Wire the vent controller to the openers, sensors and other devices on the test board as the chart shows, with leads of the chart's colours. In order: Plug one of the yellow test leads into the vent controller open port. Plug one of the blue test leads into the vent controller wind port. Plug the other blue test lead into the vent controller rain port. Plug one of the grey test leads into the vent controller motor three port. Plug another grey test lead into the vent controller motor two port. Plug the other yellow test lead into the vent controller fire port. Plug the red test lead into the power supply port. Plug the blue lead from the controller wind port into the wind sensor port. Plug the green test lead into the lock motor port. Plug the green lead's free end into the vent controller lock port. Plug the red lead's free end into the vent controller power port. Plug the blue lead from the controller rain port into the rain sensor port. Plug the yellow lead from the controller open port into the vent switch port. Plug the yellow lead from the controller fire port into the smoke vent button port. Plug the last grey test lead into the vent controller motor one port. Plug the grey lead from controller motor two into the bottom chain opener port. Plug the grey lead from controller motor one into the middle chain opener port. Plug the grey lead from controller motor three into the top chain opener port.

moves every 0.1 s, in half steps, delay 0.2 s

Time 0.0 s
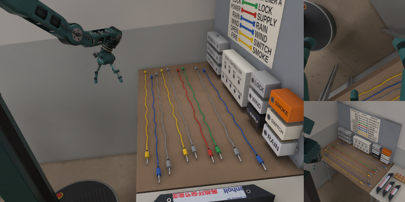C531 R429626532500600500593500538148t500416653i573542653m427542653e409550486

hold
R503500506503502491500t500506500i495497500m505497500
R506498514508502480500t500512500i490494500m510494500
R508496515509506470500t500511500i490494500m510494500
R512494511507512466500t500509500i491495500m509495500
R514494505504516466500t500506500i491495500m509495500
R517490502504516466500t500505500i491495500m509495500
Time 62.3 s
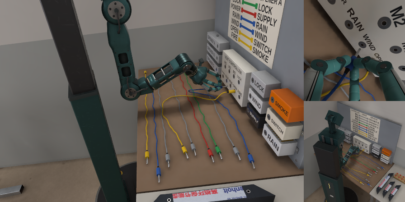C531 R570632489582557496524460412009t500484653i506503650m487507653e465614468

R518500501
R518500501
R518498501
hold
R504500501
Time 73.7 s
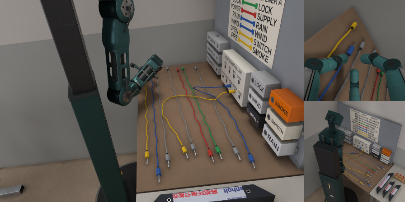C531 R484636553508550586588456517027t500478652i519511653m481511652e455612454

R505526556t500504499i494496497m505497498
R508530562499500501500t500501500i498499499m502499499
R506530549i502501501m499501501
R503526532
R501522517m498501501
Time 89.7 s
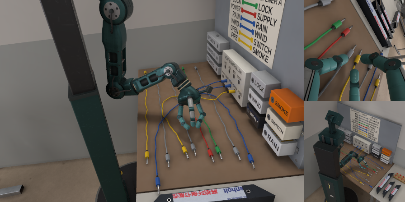C531 R526633417499559419411462474027t500478652i519511652m481511653e450612472

R501500501
hold
R498510487501500501500t500501500i499499500m503498499
R499526463t500503499i496498498m506497497
R498534449t500501500i499499500m502499499
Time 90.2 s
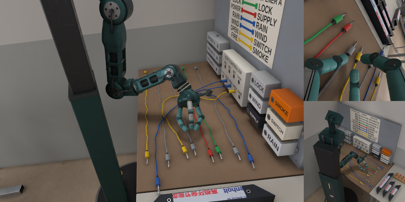C531 R526635417497558419412460475027t500478652i519511652m481511653e450612472

R498534449500502500500t500500501i500500501m498501501
R499530460
R499526475
R500520489
R500512497
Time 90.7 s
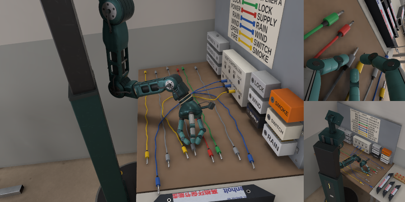C531 R525643406495559419412459475025t500479653i518510653m482510652e453612474

R500508500
hold
hold
Rt500502500i497498500m503499500
Rt500504500i495497500m504497500
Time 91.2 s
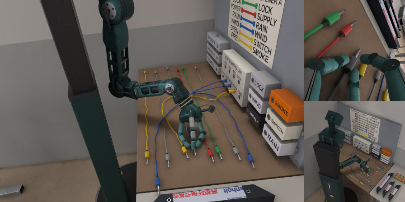C531 R525645405496559419412459475024t500480652i518510653m482510653e453612475

Rt500504500
Rt500504501i495497500m504497500
Rt500501499i497498498m503498498
Rt500502498i496498497m504497497
Rt500504498i495497498m507496497
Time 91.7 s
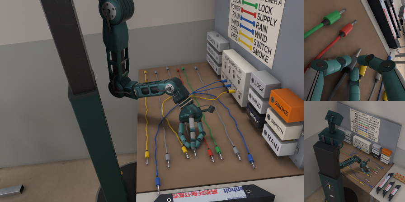C531 R525646405496559419412459475015t500484653i512507653m485508653e453612475

Ri497498499m506497498
hold
hold
hold
R503492497500500497500
R507480496498500493500
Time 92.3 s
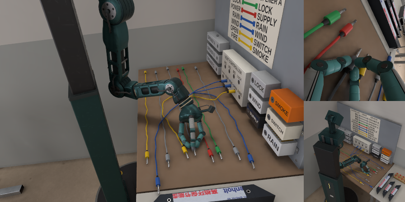C531 R525646405495559419412459475010t500485652i508504650m486508653e453612475

R512464492495500490500
R517454494494498489500
R525444496494496486500
R535436500495492482500
R548428507497486483500
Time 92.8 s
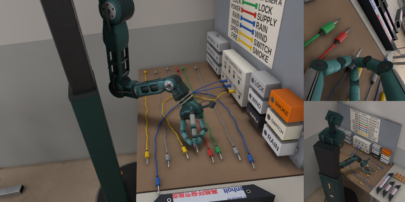C531 R527639404499557418410464476010t500485652i508504650m486508653e453612475

R559424516498480485500
R565428527500472486500
R564440537501468487500
R560454545501466493500
R555466549501464496500
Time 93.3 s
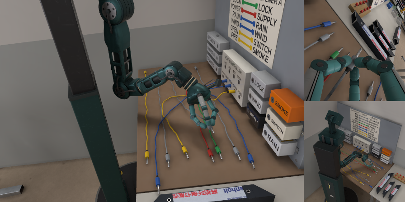C531 R541621407520554418410477463010t500485652i508504650m486508653e459613472

R548476551501462499500
R543486557501462501500
R537492560503464503500
R533496561503464503500
R529500563502462504500
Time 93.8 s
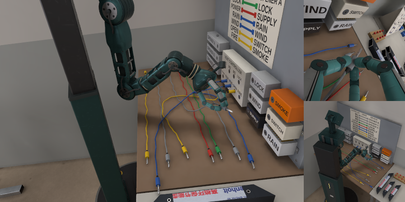C531 R556613421546554430426480436010t500485652i508504650m486508653e463613470

R526504563502462504500
R522504564503462503500
R518506566503464503500
R514506567502464504500
R514508567502462504500
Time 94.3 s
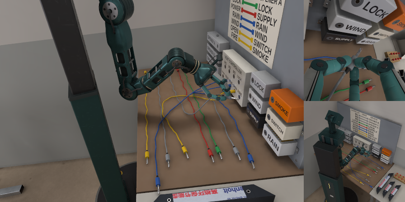C531 R564613438565557449452479415010t500485652i508504650m486508653e465614469

R511506568503462503500
R507506569504462501500
R504504569503464500500
R504504569503464500500
R504502569503462500500
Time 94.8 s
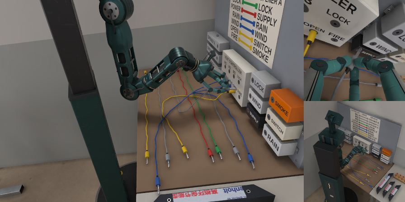C531 R567615456577559474483480404010t500485652i508504650m486508653e466614468

R502500568504462498500
R502496562503466497500
R503496555503470497500
R507500539503478500500
R512504522501488501500
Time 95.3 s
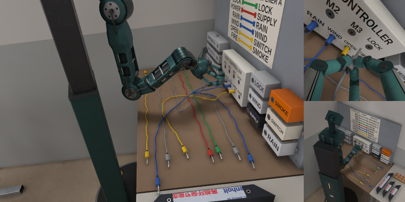C531 R568615475581558501514482403010t500485652i508504650m486508653e469613468

R510504510501494501500
R506502503
hold
hold
R506500500500500503500
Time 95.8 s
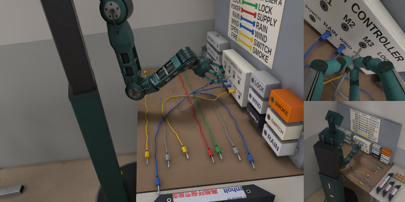C531 R570615481581558511525483405010t500485652i508504650m486508653e472613468

R513500501502502504500
R517500502500502503500
R518500501
R518500501
R518498501
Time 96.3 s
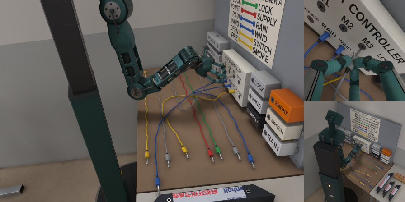C531 R572615481580559511525484404010t500485652i508504650m486508653e475613467

hold
R504500501
Rm505496498
R500500500m505496498
Rm505496498
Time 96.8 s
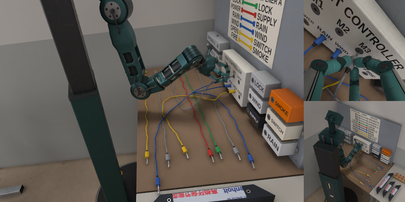C531 R575615481580560511525484404010t500485652i508504650m486508653e478613467

Rt500502499m503498499
Rt500501500m500500499
Rt500499500i501501500m499500500
Rt500498500i502501500m499501500
Rt500497500i503502500m498501500
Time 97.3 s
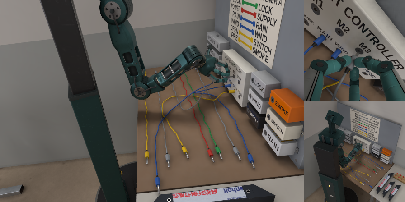C531 R575615481580560511525484404011t500484653i508504650m485508653e478613467

Ri503502500
Rt500498500m497502500
hold
Ri504502501m499500500
Ri505503502
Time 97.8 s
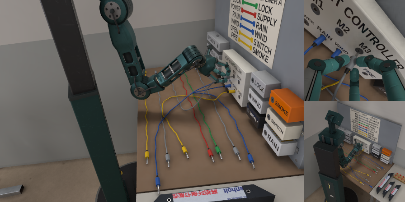C531 R575615481580559511525484404018t500481653i511506650m483510653e478613467

R500502500500500494500i505503502
R496508502501502482500m501500499
R493512502502504472500
R492512503502504466500
R493512502502504466500
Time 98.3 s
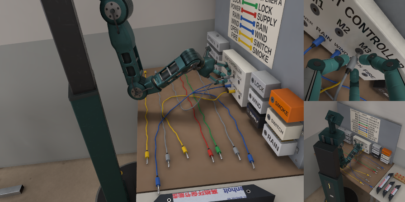C531 R575616482584553510523482404023t500480653i517510652m482510653e475613467

R494514503502504466500
R496512502502502472500
hold
hold
hold
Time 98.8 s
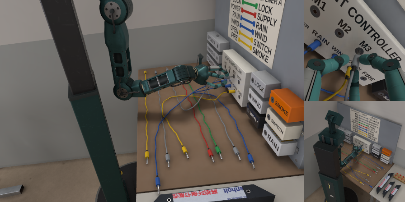C531 R574618482596528508515479403023t500480653i517510652m483510652e458613470

hold
R500500500
hold
R499498499
Rt500505500i496498500m504498500
R500500500500502500500
Rt500506500i496498500m504498500
Rt500505500i496498500m504498500
Rt500506500i499500500m504498500
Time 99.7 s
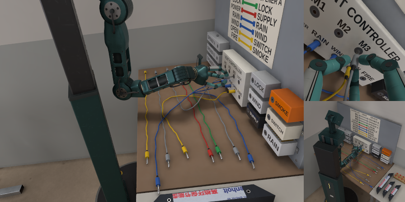C531 R574618482596527508514479403017t500484653i515508652m485509652e457613470

Rt500502499i499499499m501499499
Rt500508495i489494494m510494494
Rt500515490i480488487m519489487
hold
Rm518490489
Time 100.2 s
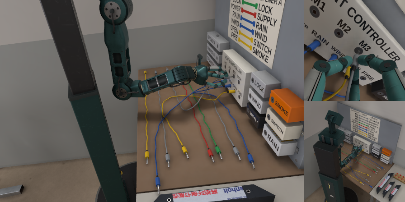C531 R574618482596527508514479403012t500487653i513508652m487507652e457613470

R503500500t500514493
R510500501
R517500502
R523500502t500516491i479488487m520489487
R527500500t500518490i477487485m522488485
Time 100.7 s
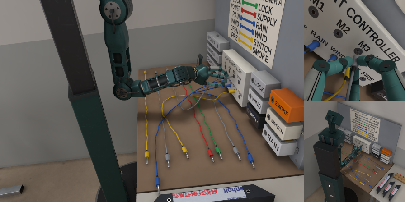C531 R574618482596527508514479403010t500488652i512507652m488507651e458613470

R527502500t500520488i475486482m524486483
R528500499
R533500500
R533502500i476486484
hold
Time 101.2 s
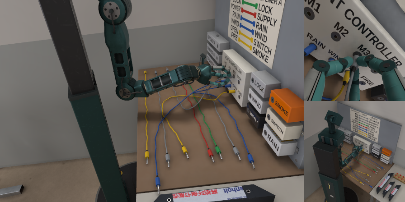C531 R578618482596527508514479403009t500488652i512507651m489507651e462613469

R514502500
R507502498
R501502499i475486483
R501502499500500500500
hold
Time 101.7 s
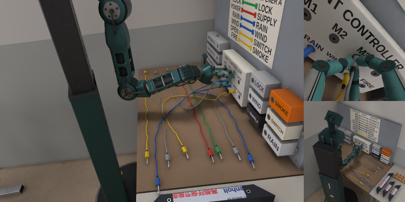C531 R580618482596527508514479403009t500488651i512507651m489507651e464613469

hold
Rt500511494i485492492m514492492
Rt500501499i498499499m502499499
Rt500499500i501500500m499500500
Rt500499500i501501500m499501500
Rt500499500i501501500m499501500
Rt500498500i502501500m498501500
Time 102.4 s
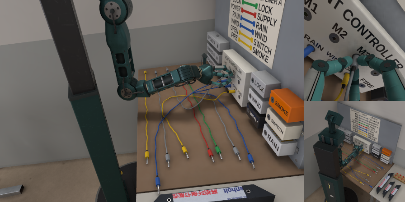C531 R579618482596527508514479403013t500486652i513508652m487507651e463613469

Rt500493500i505503500m495503500
Rt500493500i506503500m496503501
Ri504502500m496502501
Ri501501501
R497498500
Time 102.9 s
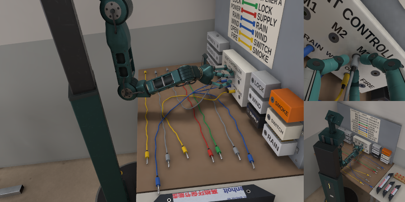C531 R580618482596527508514479403025t500479652i519511652m483510652e463613469

R494496500
R487490499
R477478495
R469470490500502500500
R465466484500510503500
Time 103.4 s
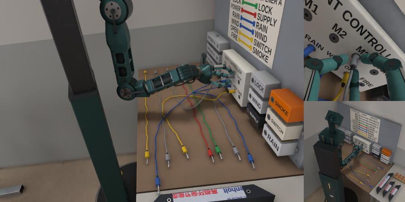C531 R578617482596527508514479403027t500478652i519511653m482511652e462613469

R467470477499518504500
R472480468499526507500
R479490458499532510500
R481496453499536510500
R485498448497536509500
